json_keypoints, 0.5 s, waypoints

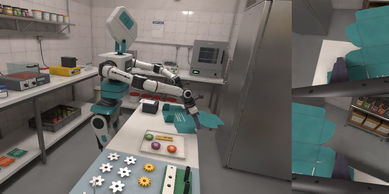R 727 -283 22, 46 7 -88, 20 -98 3, 0. L 651 80 23, 45 12 -89, 21 -98 -3, 0. Base. Camera 534 -1377 566, -15 93 -33, 98 19 7
{"right": {"points": [671.2, -291.5, 128.0, 725.0, -273.7, 21.8, 728.9, -293.3, 22.4]}, "left": {"points": [597.2, 65.4, 129.0, 653.1, 70.3, 22.4, 648.8, 89.8, 23.0]}, "base": [0.0, 0.0, 0.000]}

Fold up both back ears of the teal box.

{"right": {"points": [667.8, -280.0, 132.5, 721.9, -262.1, 26.4, 725.8, -281.8, 27.0]}, "left": {"points": [599.5, 53.6, 134.4, 655.7, 58.3, 28.0, 651.4, 77.8, 28.5]}, "base": [-0.6, 0.0, 0.000]}
